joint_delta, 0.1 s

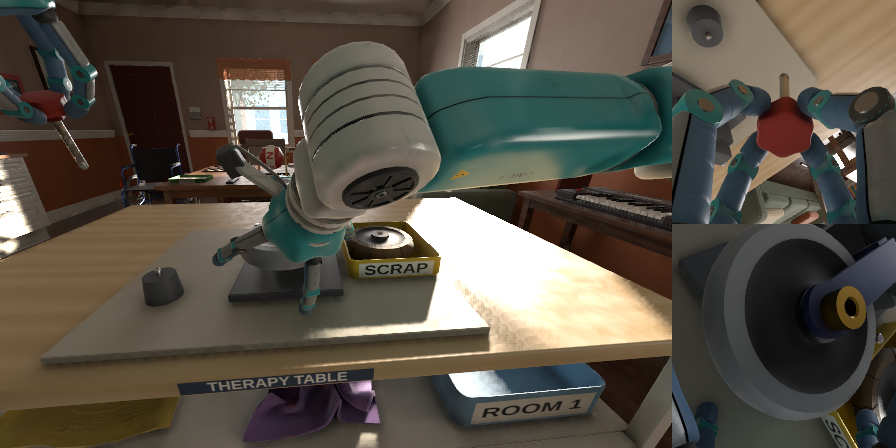R joints 72 28 -77 115 -156 81 -5, 472 11 91, 71 27 -65, 34 -94 -2, 126, tips 0 -83 117, 93 0 110, 0 84 116, -78 0 120. L joints 93 65 -67 115 -98 94 165, 482 242 258, 41 13 -90, -13 99 8, 27, tips 0 20 123, 20 0 123, 0 -21 122, -21 0 122. Torso joints 460. Camera 169 -12 233, 93 -12 -35, -13 -99 0

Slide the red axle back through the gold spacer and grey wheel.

R498534507578507543515500t500500500i495500503m500498501r497500498 L523398501400558529519485t500485493i479504489m498521489r522504488
